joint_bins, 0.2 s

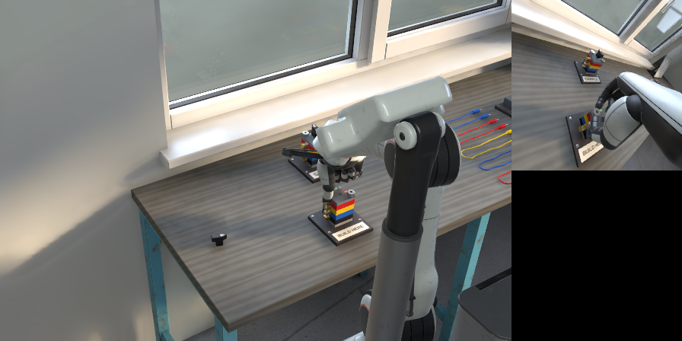R joints 17 -3 129 -52 29 55, 538 -195 94, 3 -4 -100, 72 -69 5, 9, tips 25 44 154, 26 86 156, 9 64 98, -14 59 88, -30 58 79. Torso joints 348. Base. Camera -514 642 1128, 70 -41 -59, -50 -86 0

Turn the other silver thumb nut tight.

128 128 128 128 128 128 16 120 129 128 135 126 128 128 128 128 128 128 128 128 128 128 128 128 128 128
